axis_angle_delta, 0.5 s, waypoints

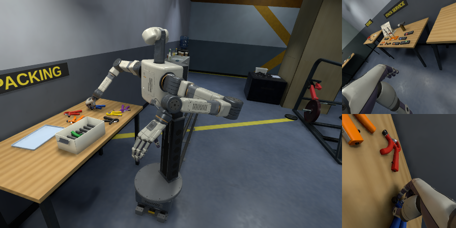R 365 -686 15, -26 -37 -89, 83 -56 -1, 13, tips 15 27 125, 15 67 126, 6 43 74, -10 40 66, -22 39 60. L 399 480 302, 0 1 -100, -100 -8 0, 96, tips 15 12 123, 21 -106 124, 4 -106 125, -13 -107 122, -28 -104 102. Base. Camera 688 1000 767, -55 -71 -44, -81 58 7

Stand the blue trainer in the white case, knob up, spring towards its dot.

right position: 0.0 0.0 0.0; rotation: 0.87 -0.29 0.41 0.3; gripper: 0.0; thumb: 0.0 1.1 -0.1; index: 0.1 -1.0 -0.1; middle: 0.0 0.0 0.0; ring: 0.0 0.0 0.0; little: 0.0 0.0 0.0
left position: 0.0 -0.1 0.0
base: 0.0 0.0 0.0
